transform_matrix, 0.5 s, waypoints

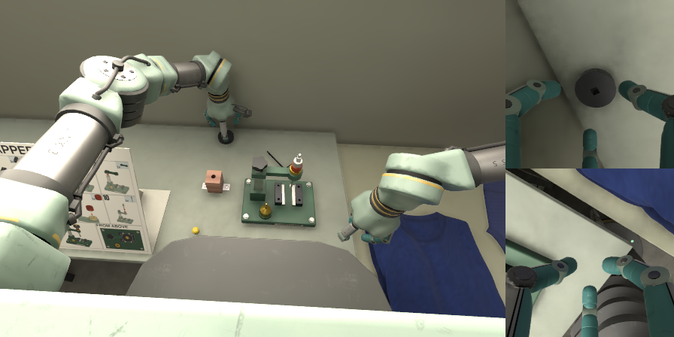R 297 -229 108, 0 1 -100, -100 2 0, 34, tips 0 -25 147, 22 12 147, -21 12 147. L 663 128 53, 12 0 -99, -98 -16 -12, 73, tips 0 44 147, 38 -22 146, -39 -22 147. Base. Head 3 56. Camera 98 2 654, 55 3 -83, 5 -100 0
right matrix: -0.017 -1.000 -0.002 0.297 -1.000 0.017 0.010 -0.229 -0.010 0.002 -1.000 0.108; gripper: 0.034; thumb: 0.000 -0.025 0.147; index: 0.022 0.012 0.147; middle: -0.021 0.012 0.147
left matrix: 0.158 -0.980 0.122 0.663 -0.987 -0.159 0.000 0.128 0.019 -0.120 -0.993 0.053; gripper: 0.073; thumb: 0.000 0.044 0.147; index: 0.038 -0.022 0.146; middle: -0.039 -0.022 0.147
base: 0.000 0.000 0.000
head: 0.051 0.978

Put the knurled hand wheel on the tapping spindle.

right middle: -0.022 0.013 0.147
left matrix: 0.158 -0.981 0.113 0.660 -0.987 -0.159 0.001 0.128 0.017 -0.112 -0.994 0.020; thumb: 0.000 0.044 0.146
